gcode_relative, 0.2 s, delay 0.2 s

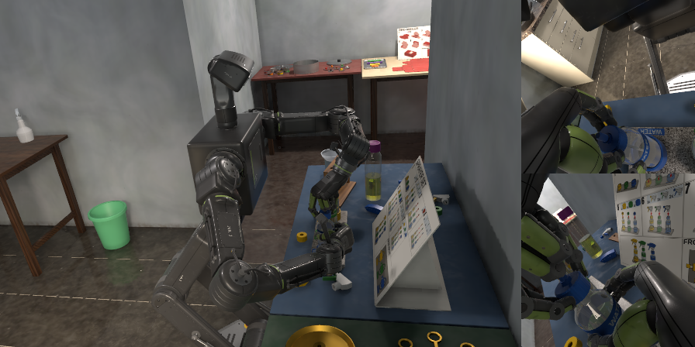R 314 -75 909, -52 78 -35, 83 55 0, 47, tips 16 14 125, 24 76 125, 6 76 126, -10 43 56, -22 42 51. L 309 -69 973, 2 0 -100, 86 50 1, 27, tips 16 -27 124, 24 -68 125, 5 -68 124, -10 -42 56, -22 -41 51. Base. Camera 408 -1219 1642, -22 89 -41, 98 19 -11

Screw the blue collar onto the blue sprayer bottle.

T1 G91 G1 X0.0 Y0.0 Z0.0 A0.0 B0.0 C0.0 S31.9
T2 G91 G1 X-0.5 Y-0.1 Z0.5 A0.1 B0.5 C-22.1 S11.9
